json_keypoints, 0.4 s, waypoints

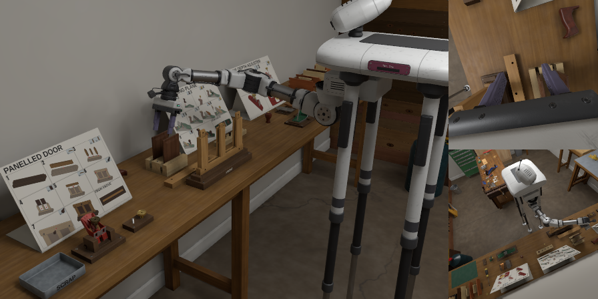R 792 379 222, 1 34 -94, 100 -2 0, 65. Base. Camera -413 1745 931, 51 -76 -41, -83 -55 0
{"arm": {"points": [790.8, 337.9, 334.6, 749.3, 380.0, 222.0, 833.8, 378.4, 221.9]}, "base": [0.0, 0.0, 0.000]}

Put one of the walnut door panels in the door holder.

{"arm": {"points": [790.8, 338.3, 334.4, 749.3, 380.3, 221.7, 833.8, 378.6, 221.7]}, "base": [26.0, -52.2, 0.000]}
